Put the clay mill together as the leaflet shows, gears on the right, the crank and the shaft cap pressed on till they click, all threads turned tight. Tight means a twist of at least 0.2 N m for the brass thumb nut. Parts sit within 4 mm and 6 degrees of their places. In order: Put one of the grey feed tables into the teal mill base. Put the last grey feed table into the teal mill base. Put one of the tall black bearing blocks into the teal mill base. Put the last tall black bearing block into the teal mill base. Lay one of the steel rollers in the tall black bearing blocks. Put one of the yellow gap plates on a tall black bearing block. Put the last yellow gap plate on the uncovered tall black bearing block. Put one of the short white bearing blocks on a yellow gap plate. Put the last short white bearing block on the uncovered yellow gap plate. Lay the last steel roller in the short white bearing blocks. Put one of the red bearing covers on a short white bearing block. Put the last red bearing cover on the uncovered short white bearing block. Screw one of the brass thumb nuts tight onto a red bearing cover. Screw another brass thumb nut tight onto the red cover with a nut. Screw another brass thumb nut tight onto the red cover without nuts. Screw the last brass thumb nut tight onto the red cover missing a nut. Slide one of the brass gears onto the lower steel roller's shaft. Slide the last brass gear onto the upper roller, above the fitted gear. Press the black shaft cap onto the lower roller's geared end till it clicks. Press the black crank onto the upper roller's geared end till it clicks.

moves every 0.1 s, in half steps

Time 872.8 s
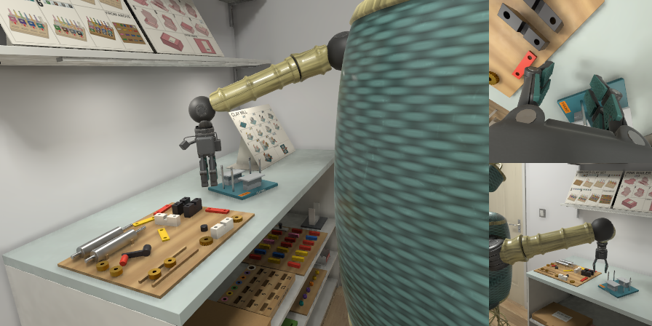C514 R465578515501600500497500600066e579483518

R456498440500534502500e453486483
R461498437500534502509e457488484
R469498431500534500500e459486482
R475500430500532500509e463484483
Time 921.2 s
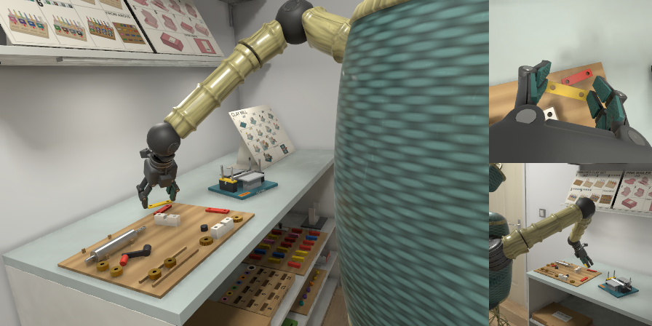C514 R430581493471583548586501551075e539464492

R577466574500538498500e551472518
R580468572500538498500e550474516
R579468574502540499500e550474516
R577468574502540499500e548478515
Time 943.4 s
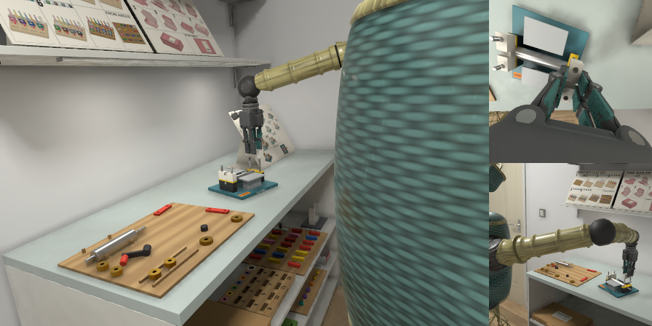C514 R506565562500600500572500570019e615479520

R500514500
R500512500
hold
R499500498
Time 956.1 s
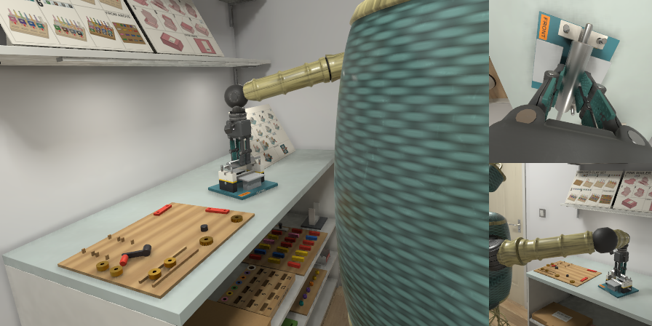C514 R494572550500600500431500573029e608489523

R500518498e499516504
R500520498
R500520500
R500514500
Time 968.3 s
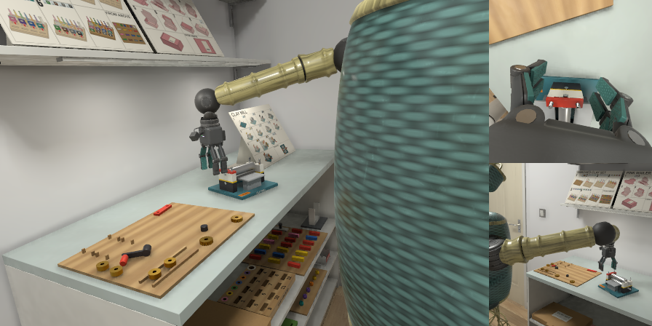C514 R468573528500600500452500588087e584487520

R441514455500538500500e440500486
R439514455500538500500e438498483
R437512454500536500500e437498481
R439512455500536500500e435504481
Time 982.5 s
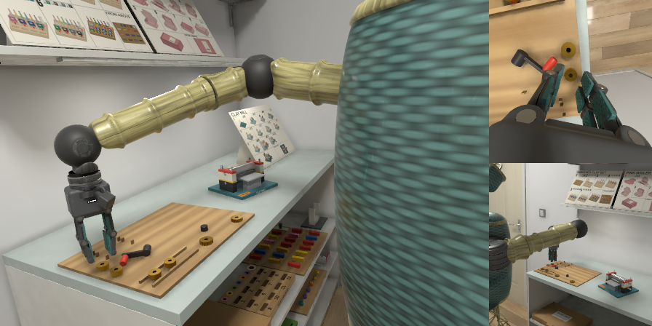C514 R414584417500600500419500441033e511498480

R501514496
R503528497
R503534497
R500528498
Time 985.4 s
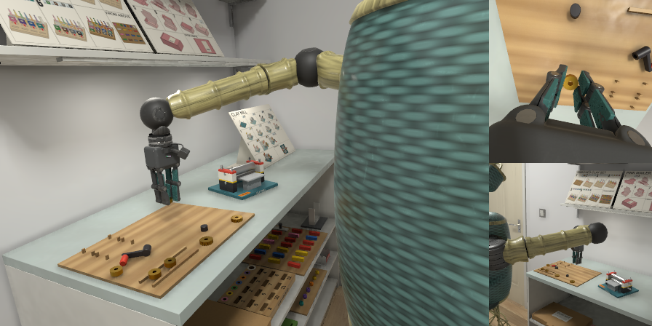C514 R443575474499600500437500422023e552494511

R546478593500488500500e565492528
R543478594500488500500e566494526
R545480595500488498500e564498523
R544480593500488498500e561498521
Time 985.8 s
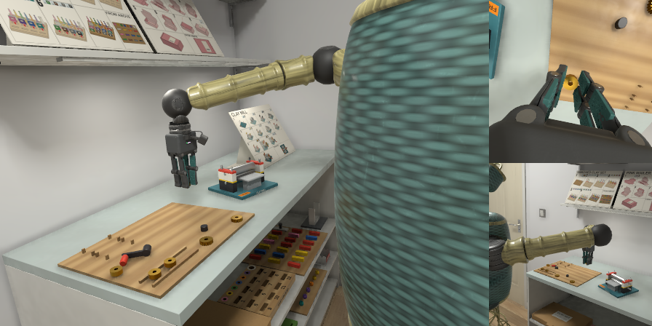C514 R453571495500600499445499417023e567493517

R544480593500488500500e559498518
R545480595502488500500e557502518
R545480595502488500500e556502515
R545480595500488500500e553498512
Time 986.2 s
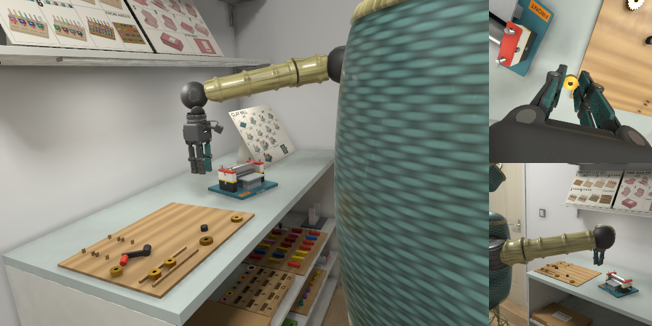C514 R463566515499600500453499412023e580493520

R544480593500488498500e547498509
R544478593500488498500e543502508
R542480590502488500500e541502508
R540486583502490500500e535504506
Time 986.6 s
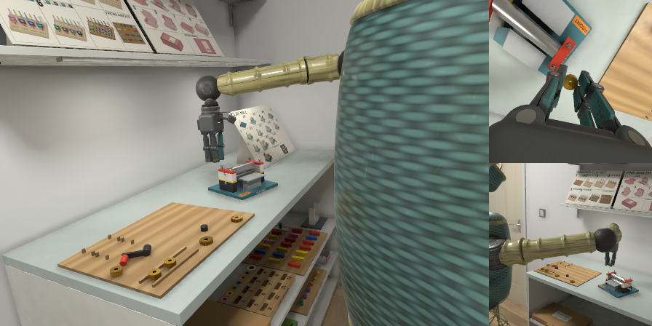C514 R472562535499600499461499408023e590494522

R527502558502494500500
R515516532500496500500
R505514512
hold
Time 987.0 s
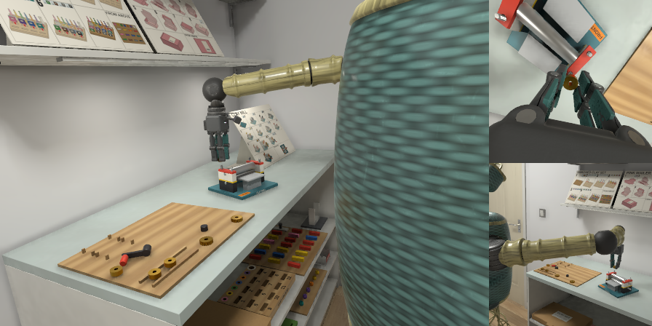C514 R476565542500600499463499407023e593495523

R500500498
hold
hold
R499498498
R497498495
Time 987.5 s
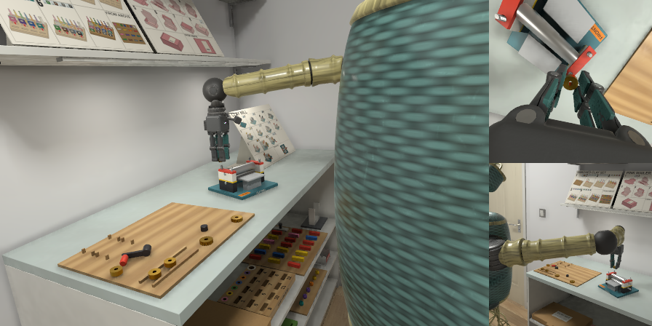C514 R476565542500600499463499407023e593495523

R497496495
hold
hold
hold
R500506498
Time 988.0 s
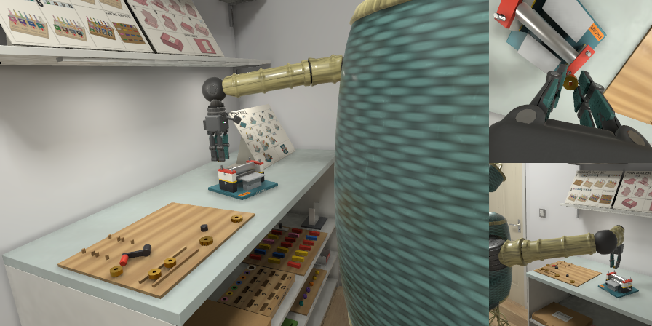C514 R475564541500600499463499407023e593495523

R502510500
R502512500500500498500
R502512500
R500514498
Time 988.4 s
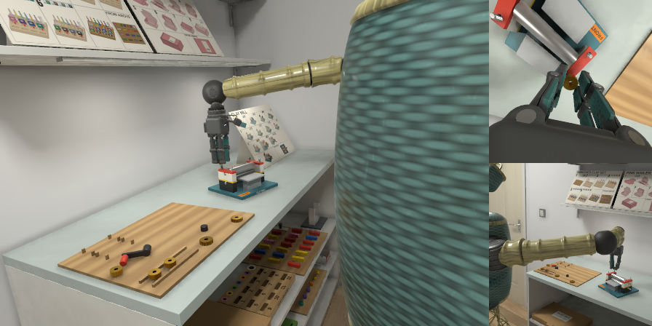C514 R476567541500600499463500407023e593496523

R500514498
R500516500
R500520498
R499512498
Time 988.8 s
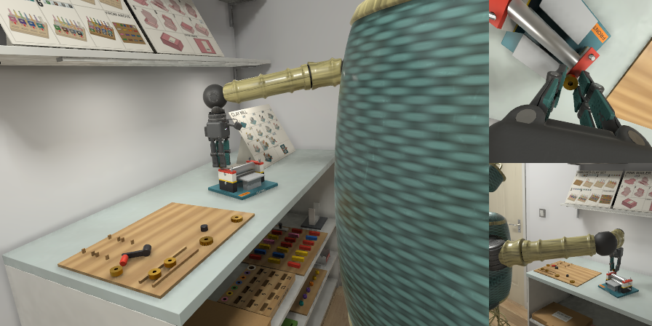C514 R476571542500600500463500407023e593497523

R499502498
hold
hold
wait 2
R499502498500522500500e504506501
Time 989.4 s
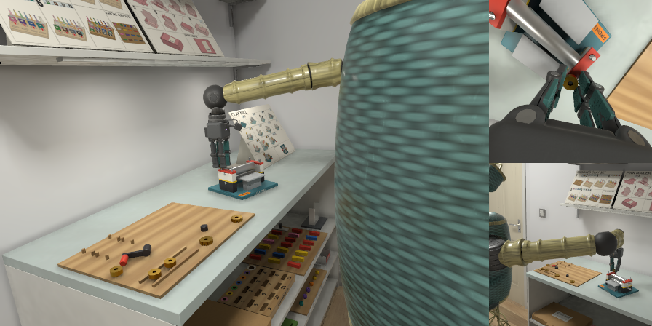C514 R476571542500600500463500407023e593497523

R499502498500564500500
R499502498500592500500e498496500
R499502498500602500500
R499502498500604500500e500490498
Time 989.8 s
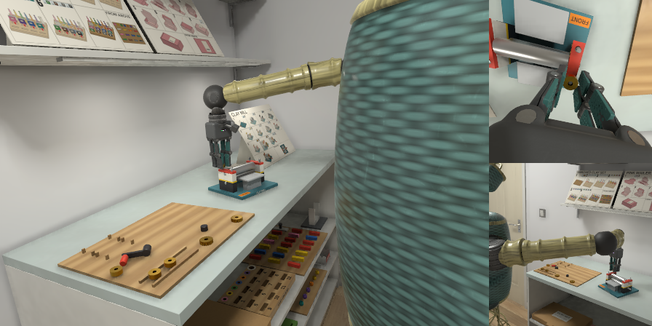C514 R476571541500600499418500443023e593496523

R499502498500604500500
R499502498500602500500e499490498
R500502500500604500500
R502502500500604500500e500490498
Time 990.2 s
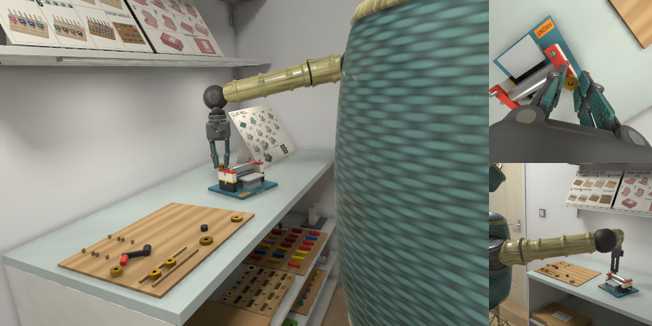C514 R476571541500600500402500518023e592493522

R502502500500602500500
R502502500500602500500e499488498
R502502500500604500500
R502502500500604500500e499490498
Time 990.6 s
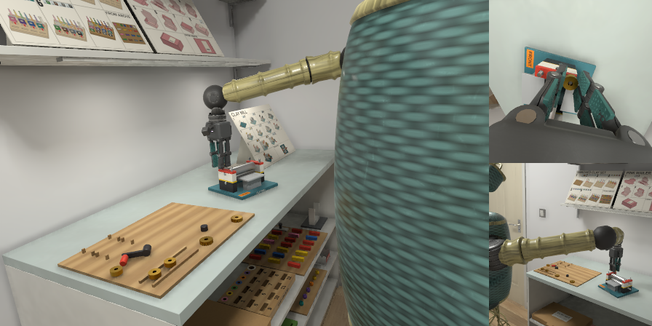C514 R476571541500600500441500581023e592490522

R504502499500604500500
R504502499500604500500e499482496
R504502499500604500500e499482496
R504502499500602498500
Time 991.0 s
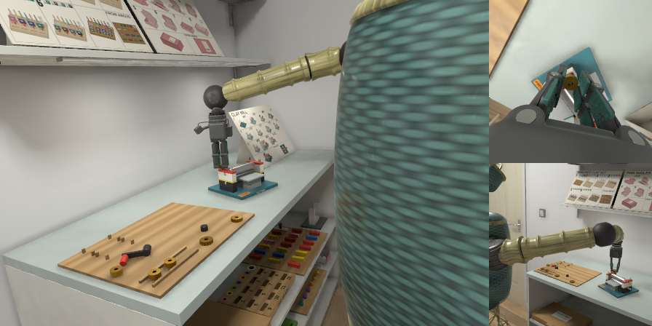C514 R476571542499600501515500599023e591486521

R502502499498602500500e493482494
R502502499498604500500e495488497
R502502499498604500500
R500502498498602500500e491482494
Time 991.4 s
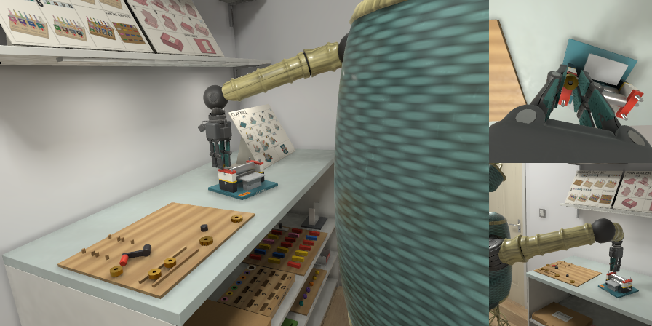C514 R476571542499600500579500561022e590482520

R500502498500602500500e491484494
R502502499500604500500
R502502499498604500500e492480492
R502502499498606500500
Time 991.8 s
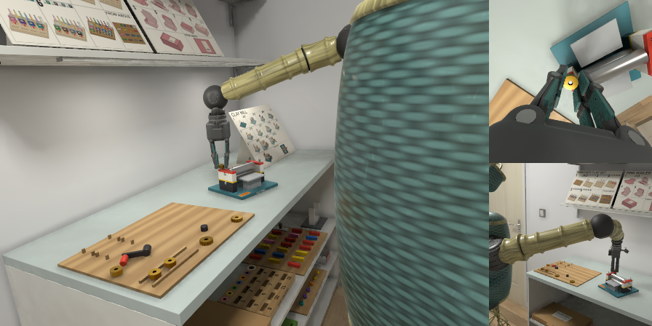C514 R476571542500600501599500488022e588478518

R501502496498606500500e474448478
R503502497500608498500e460422462
R502502499500608498500
R503502497500608498500e461442464
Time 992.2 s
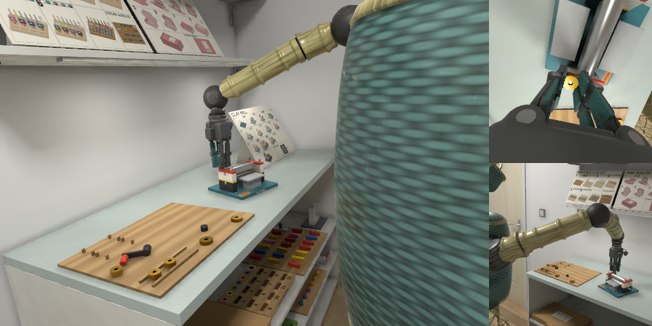C514 R476571541500600500561500421022e582465512

R502502499499604498510e454438458
R502502499499568498509
R504500499500528498500
hold
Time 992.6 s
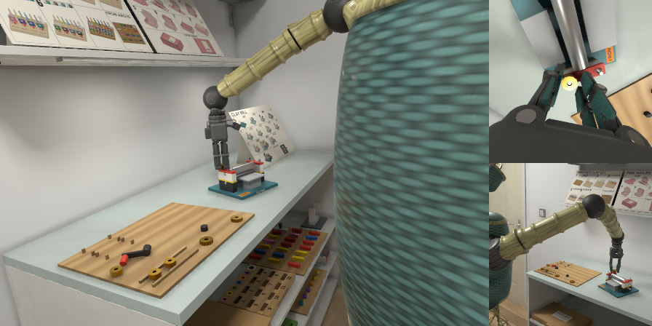C514 R476571541500600499514499401031e576457506

R502500500
R498500500
hold
hold
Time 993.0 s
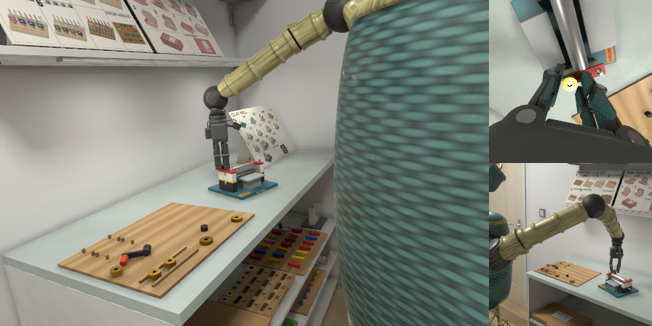C514 R476571541500600500514500401031e576457506

hold
hold
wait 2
R500500500
hold
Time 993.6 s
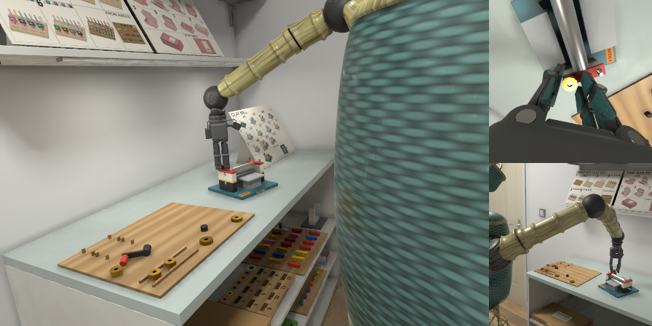C514 R476571541500600500514500401031e576457506

hold
hold
R500500500500454500500e514516511
R500500500500406500500
R500500500500390500500e527536525
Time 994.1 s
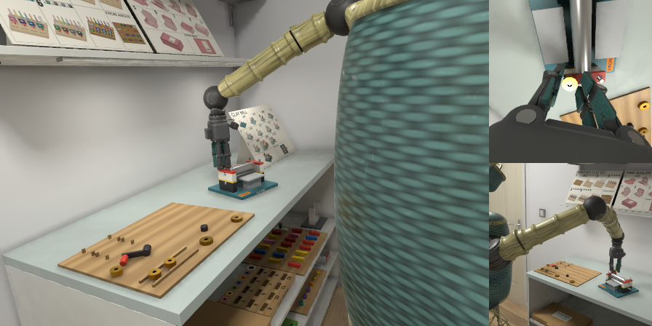C514 R476571542500600500546500411031e578460508

R499498498500390500500
R499500498500390500500e524536522
R499500498500392500500
R500500500500394500500e520534519
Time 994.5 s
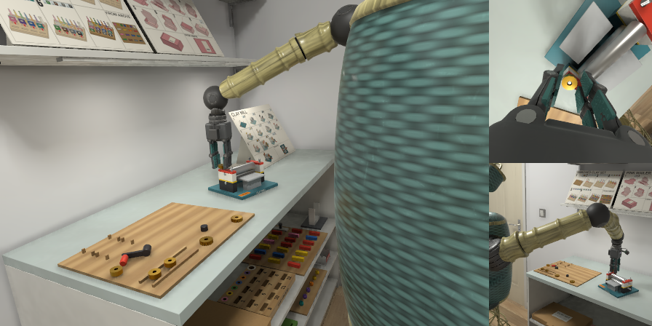C514 R476571541500600500596500473031e583467513

R500500500500394500500
R502500500500394500500e517530516
R500500498500394500500
R499500498500394500500e514526511
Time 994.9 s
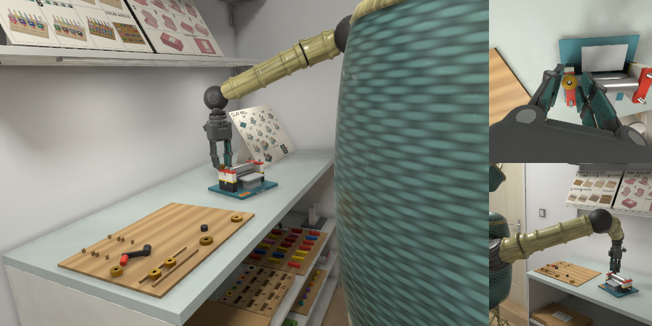C514 R476571542500600500587500549031e586473516

R497500497500394500500e512528511
R498500500500394500500e512528511
R500498500500394500500e510526511
R500500500500394500500
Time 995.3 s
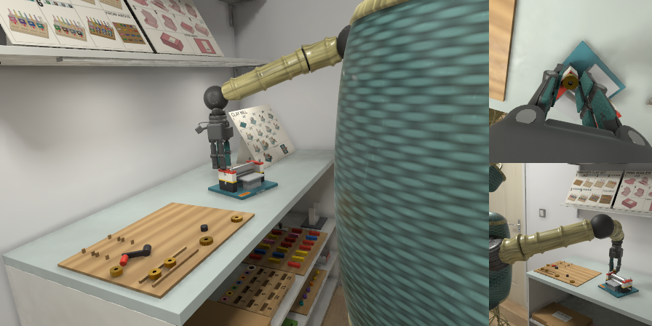C514 R476571542500600500526500597031e589479518

R500498498500394500500e508522508
R499500498502394500500
R498500500502394500500e508524508
R500500500500394500500
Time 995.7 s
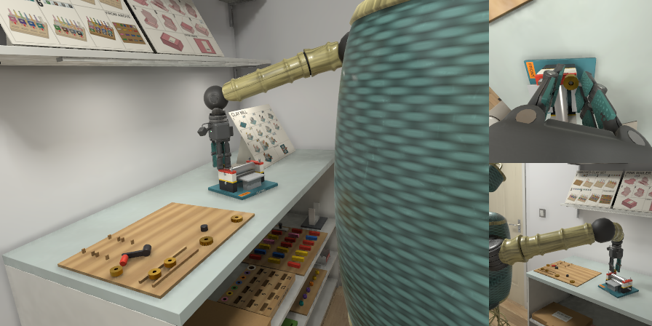C514 R476571541499600500449499586031e590483520

R500500500500394500500e504524507
R499498498500394500500
R500500498500394500500e505520505
R499500498500394500500
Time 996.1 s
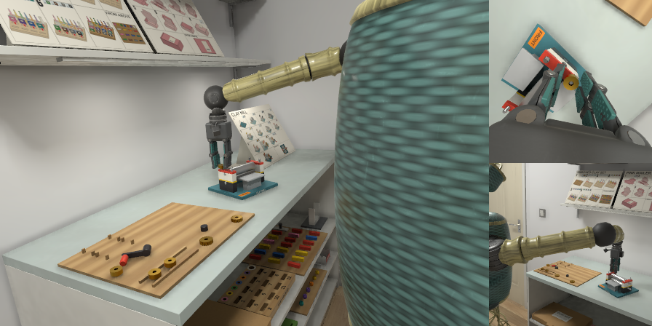C514 R476571541500600500403500524031e591488521

R500500500500402500482e503518505
R500498500500438500500
R500500500500478500500
R502500499
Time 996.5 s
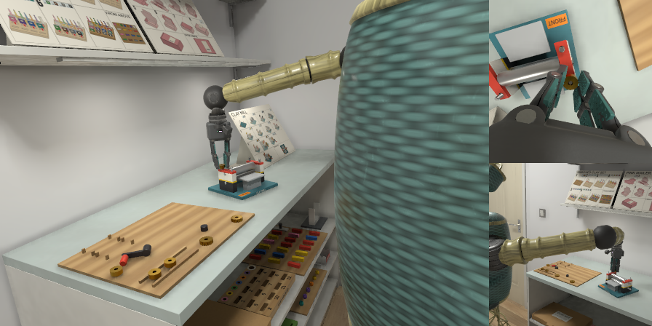C514 R476571542500600499403500477023e592490522

R502500499500508500500
R502500499500546500500e502492499
R502500499500584500500e499488498
R502500499500602500500
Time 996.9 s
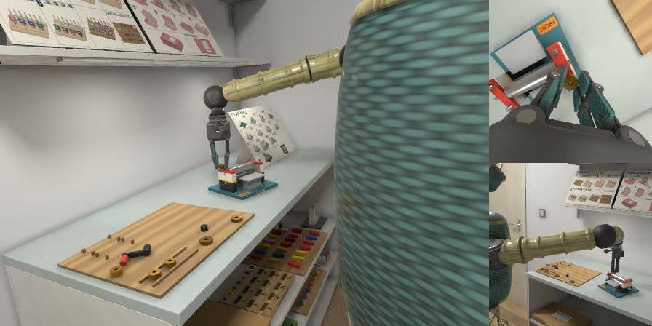C514 R476571542499600499400499508022e591488522

R502500499500608500500e497482495
R502500499500610498500
R504500499500610498500e495482495
R504500499500608500500
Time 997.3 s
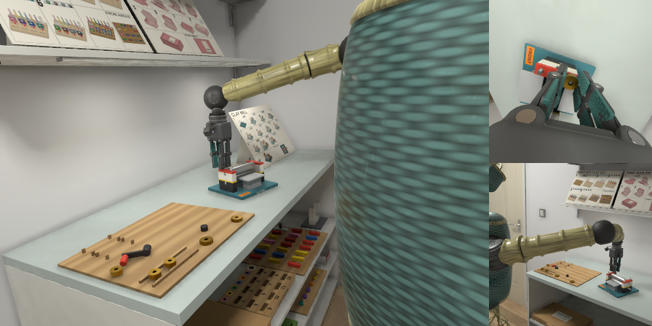C514 R476571542499600500436499577022e591484520

R504500501500608500500e495482495
R504500501499608498500
R504500501499610498500e492478492
R504500501500608498500
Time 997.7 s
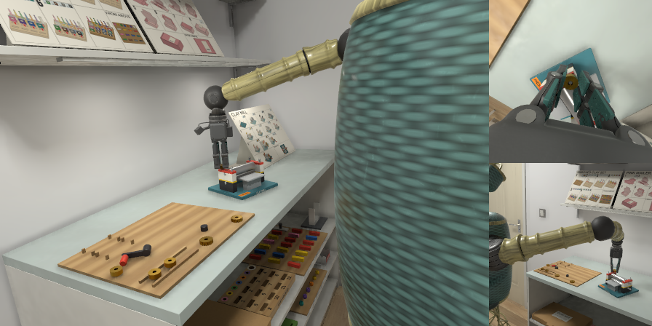C514 R476571542499600500509500600022e589480519

R504500501500608500500e492478492
R504500501500610500500
R504500501500610500500e490474489
R504500501500608498500
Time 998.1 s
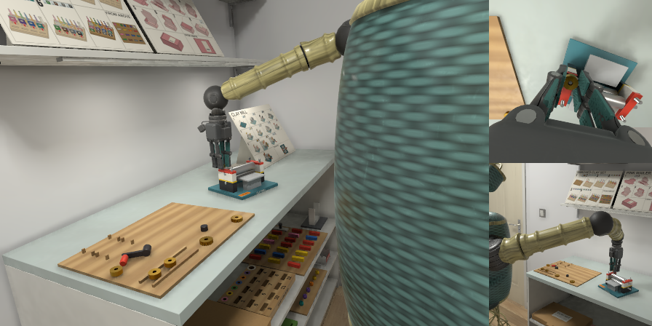C514 R476571541499600501577500563022e587475517

R504500501498608500500e488476489
R504500501498608500500
R504500501500610498500e485472486
R502500499500610498500
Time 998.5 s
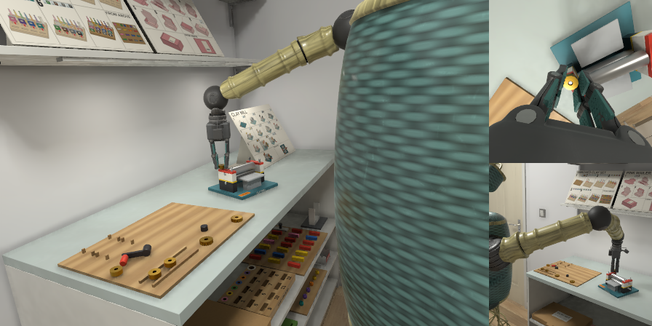C514 R476571541500600500599500489022e584469514

R504500501500610498500e482468481
R504500499500610498500
R504500499500612498500e478468478
R504500499500614498500
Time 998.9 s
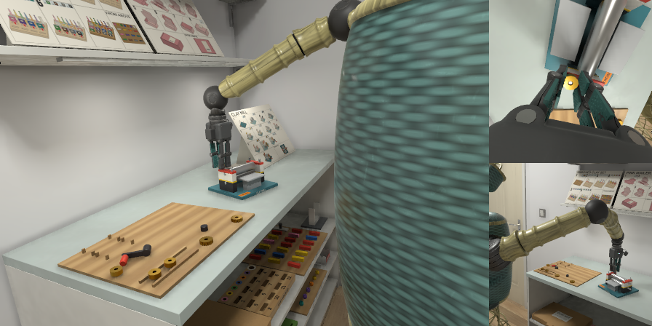C514 R476571541500600500562500421022e580462510

R504500499499608498510e474468478
R504500501499568498508
R504500501500526498500
hold
